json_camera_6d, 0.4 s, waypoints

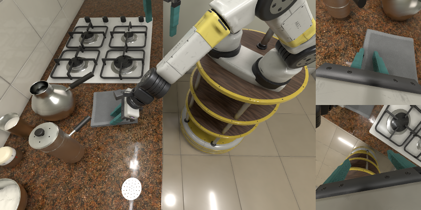R 9 -283 554, 2 54 84, -69 -60 40, 110. L -179 54 642, -66 46 60, -10 -84 53, 27. Camera 881, -2 -54 -84
{"right": {"position": [0.009, -0.283, 0.554], "rotation": [-0.721, 0.594, -0.357, -0.693, -0.601, 0.399], "gripper": 0.110}, "left": {"position": [-0.179, 0.054, 0.642], "rotation": [-0.748, -0.289, -0.597, -0.102, -0.839, 0.534], "gripper": 0.027}}

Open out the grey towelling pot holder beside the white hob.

{"right": {"position": [0.009, -0.283, 0.554], "rotation": [-0.721, 0.593, -0.358, -0.693, -0.602, 0.398], "gripper": 0.110}, "left": {"position": [-0.180, 0.044, 0.649], "rotation": [-0.752, -0.288, -0.593, -0.100, -0.840, 0.534], "gripper": 0.008}}
